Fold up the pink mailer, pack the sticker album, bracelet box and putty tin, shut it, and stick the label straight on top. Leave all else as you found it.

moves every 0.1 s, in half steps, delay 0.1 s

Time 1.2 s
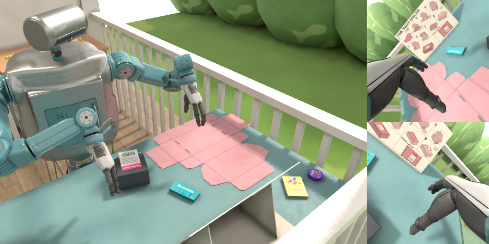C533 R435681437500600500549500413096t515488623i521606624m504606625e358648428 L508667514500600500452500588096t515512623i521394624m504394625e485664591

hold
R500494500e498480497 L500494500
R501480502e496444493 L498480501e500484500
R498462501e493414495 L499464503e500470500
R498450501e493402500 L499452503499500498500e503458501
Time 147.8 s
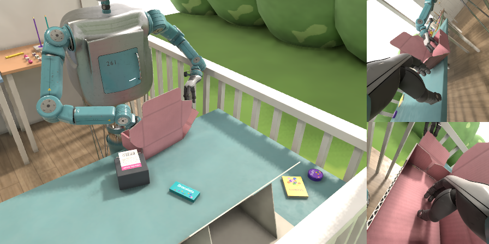C533 R460712530504600501590496543036t515521624i521572625m504572625e367653508 L508697598507590457544536582057t515491625i521421625m504416625e486640697

L514512471489510476500t500501500i500501500m500503500
L512514472489510476500t501492499i500508499m500503500
L512514472489512476500t500499500i500502500m500502500
L512514472489512476500t500496500m500504500
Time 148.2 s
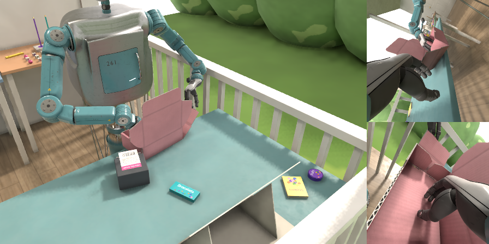C533 R460712530504600501590496543036t515521624i521572625m504572625e367653508 L511699591519584449557533575042t516482624i521429625m504423625e485646693

L512514472489510476500t500491499i500504500m500504500
L512512472489510476500t501477495i500514497m500507498
L512512472488510479500t500497500i500501500m500501500
L509508472491508484500t499508501i500493501
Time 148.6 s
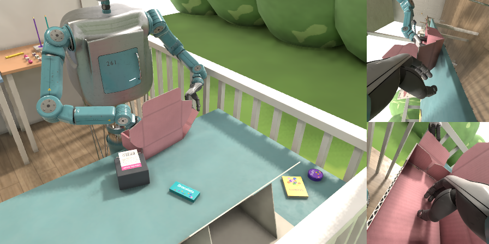C533 R460712530504600501590496543036t515521624i521572625m504572625e367653508 L514702585529574440568528567020t516468622i521437624m504429624e484652688

L506504471496504489500m500497501
L505498472499502494500e515506487
L500494472499502498500e518502487
L500492472e518504487
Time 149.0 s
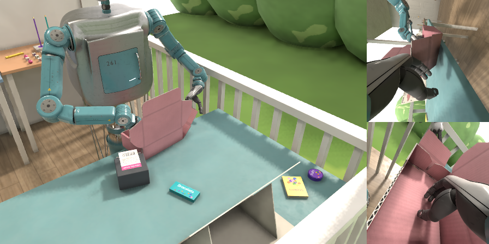C533 R460712530504600501590496543036t515521624i521572625m504572625e367653508 L515702579532570436573525564037t515480624i521427625m504427625e485656684

L499492473500500500500e515504487
L492486474e514500492
L484476477498502501500
L475472473495508503500
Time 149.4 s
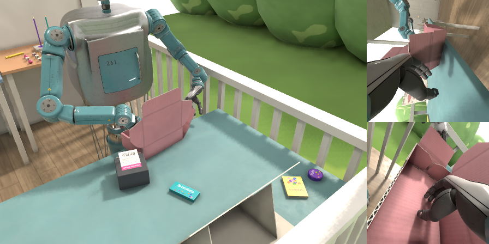C533 R460712530504600501590496543036t515521624i521572625m504572625e367653509 L514699574532570436573525564038t515480624i521427625m504427625e489656681

L471472466494514506500
L469470462494516506500
L466470462494518506500
L466478460492520507500
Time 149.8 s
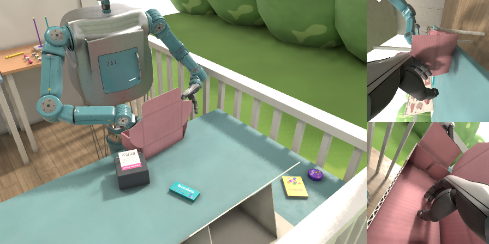C533 R460712530504600501590496543036t515521624i521572625m504572625e367653509 L507692566523568430578530555038t515480624i521427625m504427625e492657678

L467488459491520508500
L464496456491520508500m500499501
Rt498504499 L463504455492520507500
L463510455494520506500
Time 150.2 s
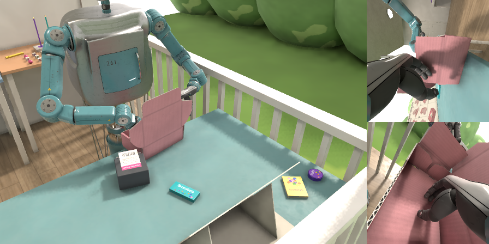C533 R460712530504600501590496543036t515521624i521572625m504572625e367653509 L498690557509564423583538541038t515480624i521427625m504427625e494661670

L462514457496516505500
L464520461499508503500
Rt498504500 L467526466505502497500
L473528476514490488500i501493501m500500499
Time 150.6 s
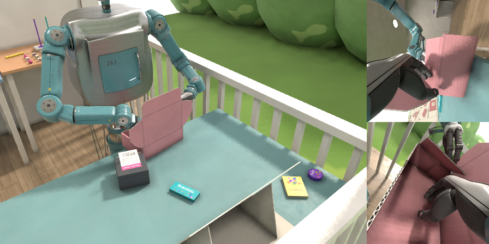C533 R460712530504600501590496543036t515521624i521572625m504572625e367653509 L490693549500562422586541532036t515480624i521432624m504426626e494666660

L480530489517478481500i501494501
Rt499504500 L489528497513480483500i501496501
L495528499510486490500t501499500
L498528501512484489500
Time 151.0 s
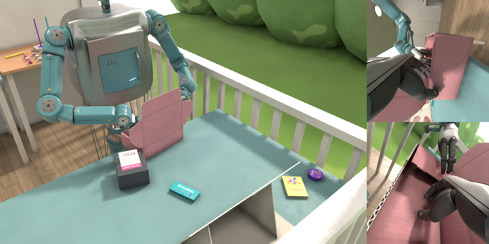C533 R460712530504600501590496543036t515521624i521572625m504572625e367653509 L487699547516569429585527545041t514481624i521424626m504426625e492667660

L500528504514482485500t501494499i500505499m500501500
L500524507517478481500t501493499i500506499m500502500
L502522508519476480500
Rt499504500 L504514507514482488500t500503501i500501500m500499500
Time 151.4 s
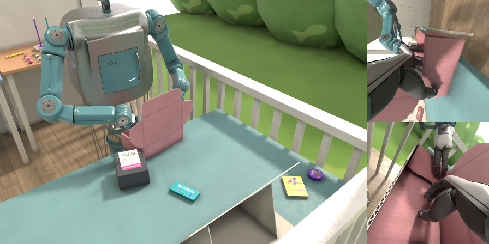C533 R460712530504600502590495543036t515521624i521572625m504572625e367653509 L487704548533573440580513559033t516475623i521427625m504428625e485670660

Lm500499500
hold
Li501501500
Rt499503500 L504504500502500499500t500497500i501500500m500502500
L504510500504498495500t500494500m500504500
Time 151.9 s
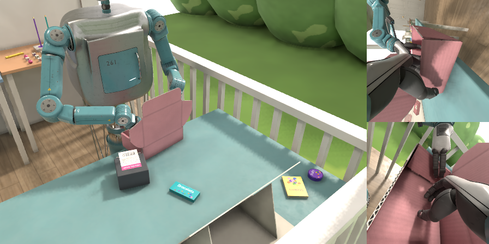C533 R460712530504600502590495543036t515521624i521572625m504572625e367653509 L487705549539574445576507564038t515479624i521425625m504427625e479672659

L507516500505494493500m500504500
L508516502506494494500t500495500i500501500m500504500
L509514504505496497500t500496500m500499500
L510510506t500496500
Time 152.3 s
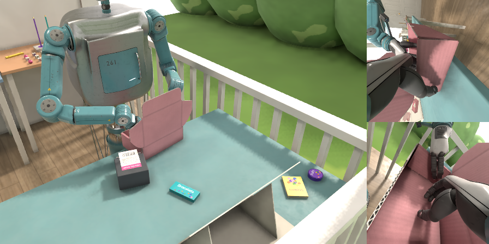C533 R460712530504600502590495543036t515521624i521572625m504572625e367653509 L488707549543574449575503567031t516473624i521424625m504430625e476673658

L510506506t500496500
L507504505t499496500i500501500
L506504503t499496500i500501500m500501500
Lt500496500i500501500m500501500
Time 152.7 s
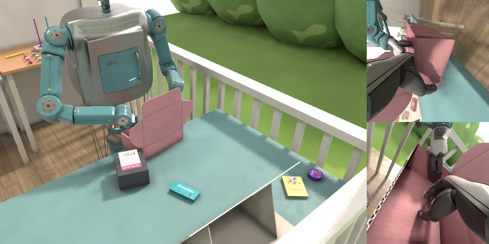C533 R460712530504600502590495543036t515522624i521572625m504572625e367653509 L489708550544574449574502567029t515468625i521422626m504426625e476673659

Lt500496500i500501500m500501500
Lt500496500i500501500
Lt500496500i500501500m500501500
Lt500496500i500501500
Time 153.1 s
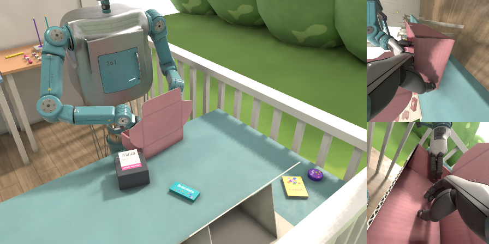C533 R460712530504600502590495543036t515521624i521572625m504572625e367653509 L489708551544574450574502567026t515463625i521420626m504424626e476673659

Lt500496500i500501500
Lt500496500i500501500
Lt500499499i500502499
Lt501489495i500509499m501506498
Lt502480490i500516497m501509497
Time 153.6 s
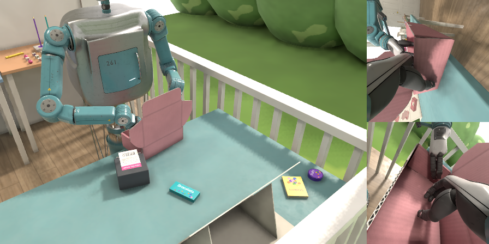C533 R460712530504600502590495543036t515521624i521572625m504572625e367653509 L490708551544574450574502567022t515459625i521420626m504424626e476673659

Lt503477489i500519497m501511497
Rt500503500
hold
hold
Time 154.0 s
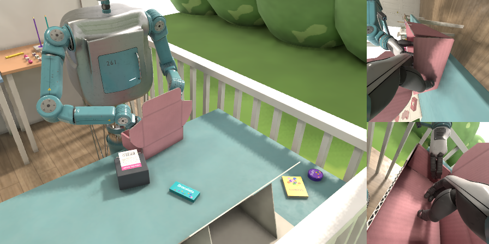C533 R460712530504600502590495543036t515521624i521572625m504572625e367653509 L490708551544574450574502567017t516457623i521423625m504426625e477672659

Lm500509498
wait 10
Rt499503500
hold
hold
hold
hold
hold
L502502499497500502500t504469482i499524494m500513496
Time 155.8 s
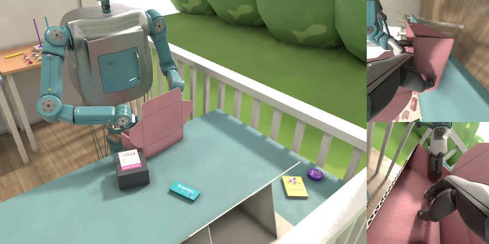C533 R460712530504600502590495543036t515521624i521572625m504572625e367653509 L490708551544574450574502567017t516457623i521423625m504426625e477672659

L500502500494500506500t504467480i499525493m500514495
L500500500493500508500t504466480i499525494
L499498498492500509500t504473485i500519496m501511497
L496496498490500510500t504475486i500513497m501507498
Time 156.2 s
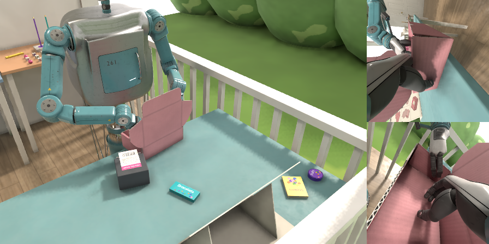C533 R460712530504600501590496543037t515520625i521572625m504572625e367653509 L491708551541574447574508567004t515452621i520433624m504432623e478672661

Rt499504500 L493494495490500510500t504474485i500510497m501506499
Lt505471482i499513496m500508498
L493494495
Rt499505500 Lt505468481i500515495m500511497
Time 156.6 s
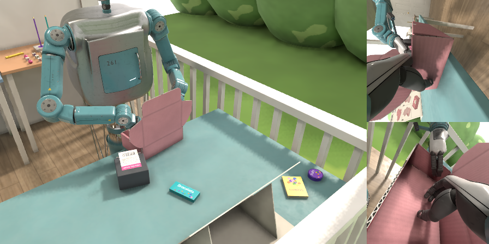C533 R460712530504600501590496543037t515520625i521572625m504572625e367653509 L490708551538574444573514567004t515452622i520434624m504432624e480670663

hold
Lm500511496
Li499515495
Lt506467480
Rt499505499
hold
L494498494502502496500
L494500494508502491500e482512485
Rt499506499 L496504493512502489500e477514481
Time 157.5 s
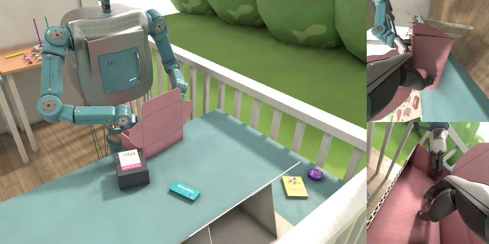C533 R460712530504600501590496543036t515521624i521572625m504572625e367653509 L491708551538574444573512567003t515451622i521434624m504432624e480671662

L496508493510500490500e481510483
L497512495507500492500
Rt500505500 L498516497
L500522496
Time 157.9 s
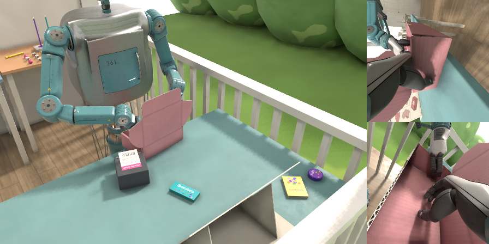C533 R460712530504600501590496543036t514522624i521572625m504572625e367653509 L491708551544574449574502567003t515451622i521434624m504433624e477672660

L500526496t506467479i500518494
L500530496
L500534496
hold
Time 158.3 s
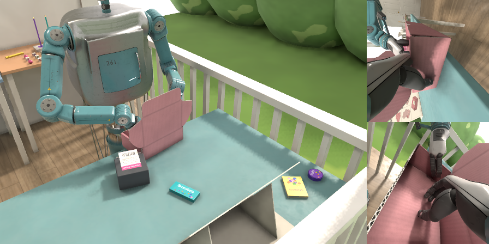C533 R460712530504600501590495543036t514521624i521572625m504572625e367653509 L491709551544573448574503567003t514451622i521434624m503433624e477672660

hold
Rt502505499
hold
Rt502505500 L500532496t505475486i499514496m501508498
L500534496t502491496i500505499m500503499
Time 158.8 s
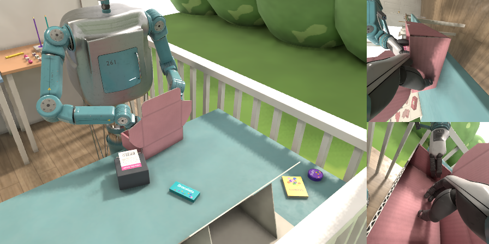C533 R460712530504600501590496543036t514521624i521572625m504572625e367653509 L490709551544574448574504568003t513451622i521434624m503433624e477672660

Lt500501500i500499500m500499500
Rt502505500 L502534496t501501500
Lt501500500i500497500m500497500
L503532498t501500499i500497500m500497500
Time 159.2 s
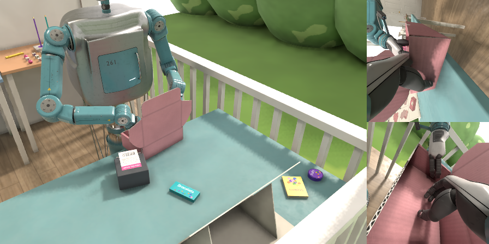C533 R460712530504600501590495543036t515522625i521572625m504572625e367653509 L490710551542575449574504567007t512455623i521433624m503432624e478672659

Li500498500m500498500
Lt502499499i500501500m500501500
Li500503500m500503500
Li500504500m500504500
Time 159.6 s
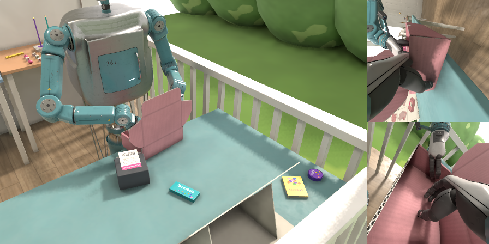C533 R460712530505600501590495543036t515522625i521572625m504572625e367653509 L490710551541576450574505567011t512457623i521431624m503430624e478672659

Rt502504499 Lt502498499i500504500m500504500
Lt503506501i500498501m501499501
L503526498t502506502i500501502m501502502
R500510500 L502520496t501506502i500496501m501503501
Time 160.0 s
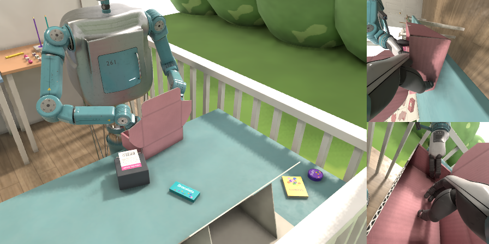C533 R460712530505600501590495543036t515521624i521572625m504572625e367653509 L490710551540576450574505567009t514458623i521434624m504434624e478672659

R498488501t502504500 L501516495t500504501
R497460499 L500510493m500505500
R492430491t500500501 L500500496498500492500i500499500m500505500
R482420485t499497500 L500498496m500505500
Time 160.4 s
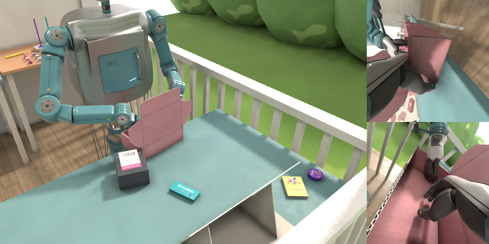C533 R459708530505600502590495543032t517525624i521572625m504572625e366652507 L489710550542576450574503567015t515464624i521430625m504437625e477673658

R473420474t499497500 L500498496t501492498i500505499m500502499
R465430467503494501500 Lt503477491i499516496m500506497
R455454457502484499500 Lt505465481i499524491m500510494
R451478450499476498500t499499500 Lt505466480i499521491m500513493
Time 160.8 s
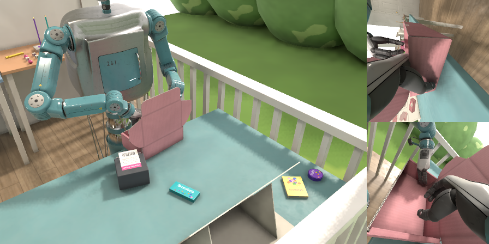C533 R454691525505600502589494545035t516522624i521572625m504572625e360644502 L489710550544575450574501567007t515460623i521437624m504439625e476673658

R460494458495478496500 Lt505467481i500519492m501516492
R475500473492484493500
R482508485483488487500
R484512488474490483500 L500500500
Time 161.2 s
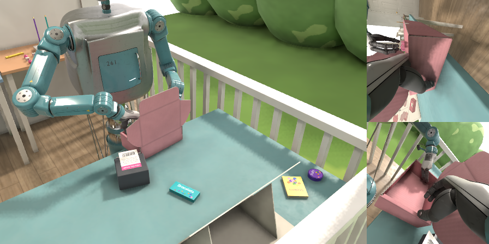C533 R446688516509600500581493558036t515521624i521572625m504572625e353639500 L489710549544574450574501567003t516458623i522440623m505439625e476673658

R486516492466492476500
R491518496461494472500
R493520500461494472500
R495520499464494472500
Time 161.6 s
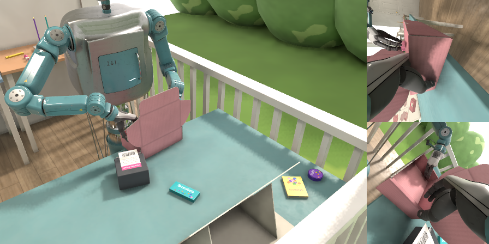C533 R443691514526594477576494564036t515521624i521572625m504572625e344640503 L489710549544574450574501567003t516458623i523440623m506439625e476673658

R496520498468496477500
R496520498474498483500
R499520498480498486500
R501520497485498490500
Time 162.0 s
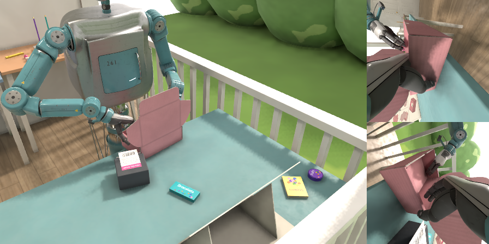C533 R443695512542580457574497568036t515521624i521572625m504572625e337643508 L489710549544574450574501567003t516458623i523440623m506439625e476673658

R502522496492498493500
R502524496495498496500
R504528495
R506528494
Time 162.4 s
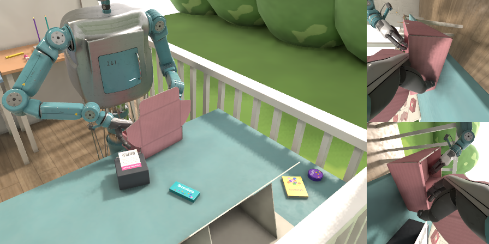C533 R444699511547574452572498569036t515521624i521572625m504572625e336646511 L489710549544574450574501567003t516458623i523440623m506439625e476673658

R507528492
R505530493
R506528494
R504524495
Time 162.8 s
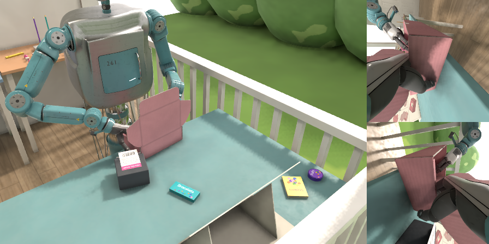C533 R445705510547574452572498569036t515521624i521572625m504572625e338648511 L489710549544575450574501567003t516458623i523440623m506439625e476673658

R499516494
R494514494
R495512496
R498514497
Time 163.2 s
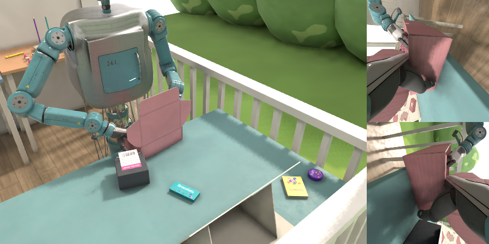C533 R445709509547574452572498569036t515521624i521572625m504572625e339649511 L489710549544575450574501567003t516458623i523440623m506439625e476673658

R496518498
R496522498
R496526498
R495530496
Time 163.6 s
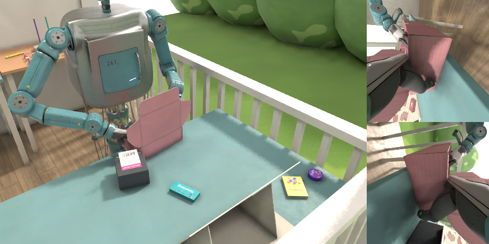C533 R445710509547575453573497569036t515521624i521572625m504572625e340649511 L489710550544575450574501567003t516458623i523440623m506439625e476673658

R495528496496500500500
R494526494
hold
hold
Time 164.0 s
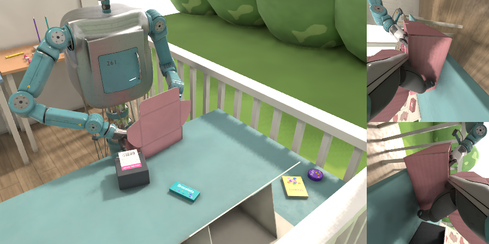C533 R446711509546576454573497569036t515521624i521572625m504572625e340649510 L489710550544575450574501567003t516458623i523440623m506439625e476673658

R493522492t500498500i500502500m500502500
R493518492
R494516494
R494512494
R494506494
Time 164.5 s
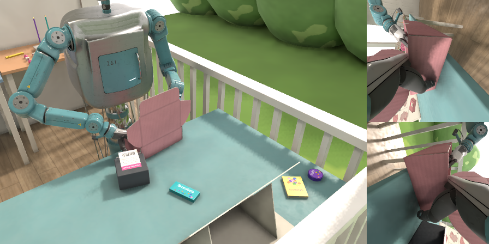C533 R445711509545576454573498568039t515520624i521574625m504574625e340649511 L489710550544575450574501567003t516458623i523440623m506439625e476673658

R494498497
R489478504 Lt504468482i497519491
R486458508
R488452511503500501500
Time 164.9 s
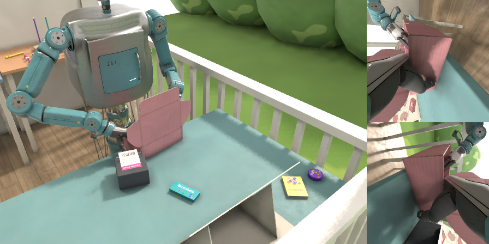C533 R444707510546575452573499568039t515520624i521574625m504574625e338648511 L489710549544575450574501567003t516458623i520440623m506439625e476673658

R494456510510502506500
R500460509519502512500
R502462508530504520500 L501498497
R506464506542506529500 L518498492498504501500
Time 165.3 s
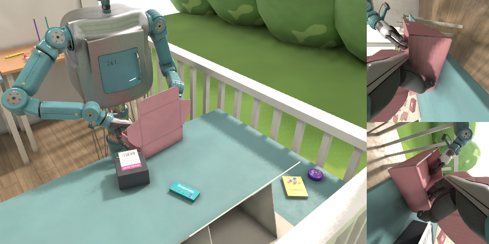C533 R442698512540582460574497567039t515520624i521574625m504574625e337644508 L489710549544575450574501567003t515458623i519440623m506440625e476673658

R507464505550508536500 L537500484498506501500
R506464503551510537500 L544502477500506500500e542498476
R499466498548514532500 L542500473500506500500
R489470493536518523500 L538500469
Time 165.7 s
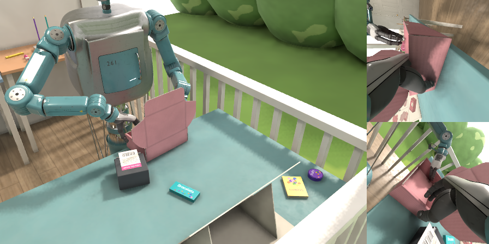C533 R443691514515598490580494560039t515520624i521574625m504574625e346638501 L497710546542575448577501564003t515458623i519440623m506440625e483673655

R475474484522524515500 L537500465497504499500
R446472462509540508500 L537500465500504500500
R417466444503556505500e401444513 L535500468500504500500
R405460435500562504500 L519500480t504469482
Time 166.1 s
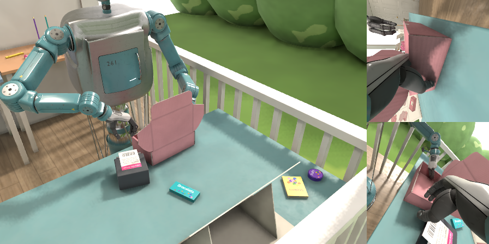C533 R433685508505600502593495537039t515520624i521574625m504574625e342633500 L505710538540575447579501562003t515458623i519440623m506440625e491672647

R403458436499564505500
R406458436499564505500 L500500500
R409460437500562504500 L500500500
R424468447500552504500
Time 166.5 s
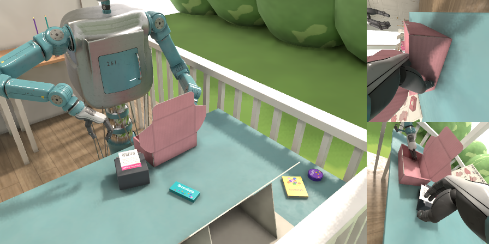C533 R413675494502600500600498491039t515520624i521574625m504574625e320618506 L506710537540575447579501561003t515458623i519440623m506440625e493671644

R443476461499540503500
R469488478501522502500
R489496493
hold
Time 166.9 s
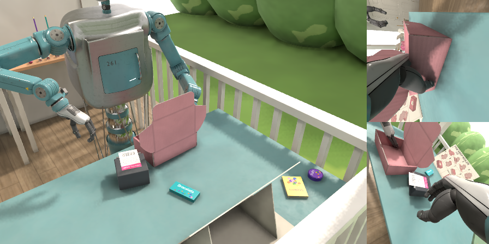C533 R402671487501600500594500467039t515520624i521574625m504574625e311608513 L506710537540575447579501561003t515458623i519440623m506440625e493671644

hold
hold
hold
R496492498498504501500t500494500i500506500m500506500 L500504500t501483493i501510496m499508497
R488482495498510501500t500488500i500512500m500511500 L500506500t499500500i500501500m500501500
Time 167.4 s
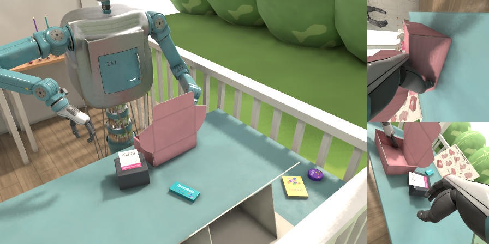C533 R402671487500600500594500466040t515519624i521574625m504574625e311608513 L506710537540575447579501561003t515458623i519440623m505440625e493671644

R482472492500516500500t500484500i500516500m500516500 L500502500t500501500i500499500m500499500
R478466490502518499500t500482500i500517500m500517500 L500498500t500501500i499498500m501498500
R475464489500518500500t500482500i500517500m500518500 L500494500t500501500i499498500m501498500
R474462487500520500500 L500492500t500502499i500497500m500497499
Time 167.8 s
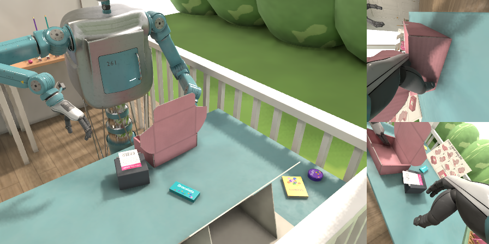C533 R398665485500600500590500456078t515500624i521594625m504593625e308604515 L506710536540575447579501561008t515461623i519438623m505438625e493671644

R475462489500520500500 L500492500t500514500i501490501m500492500
R475464489500520500500i500501500 L498488501t500521500i501483501m499487500
R475464489500520500500 L497470506t500519501i501484501m499488500
R475462489500520500500 L493454511i502491501m499493500e499498510
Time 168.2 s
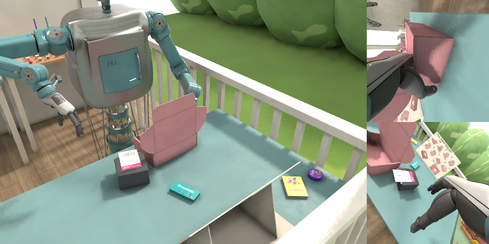C533 R392656483500600500582500443096t515491624i521603625m504603625e305599520 L506707537540574447579501561035t515476624i519425625m505427625e493671644

R475462489500520500500 L491452512501500502500i502498501e500498507
R475464489500520500500 L492458509505500504500i501502500e506496499
R475464489500520500500 L493464504514498513500i500504500
R475464489500520500500 L495466499522496522500i500503500
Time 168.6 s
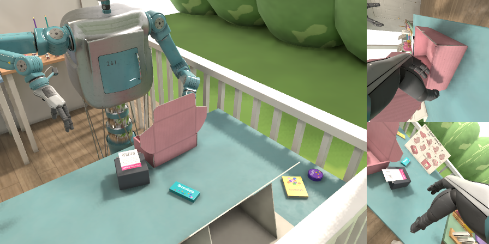C533 R387648480501600500572499431096t515491624i521603625m504603625e302594524 L504697539538577449579502561047t515483624i521421625m504423625e494671646

R475464489501520502500 L495468496532494532500
R475462489501520502500 L496472493542494541500
R476464486500520500500 L494472490545494546500
R474464487500520500500 L493470492544494544500
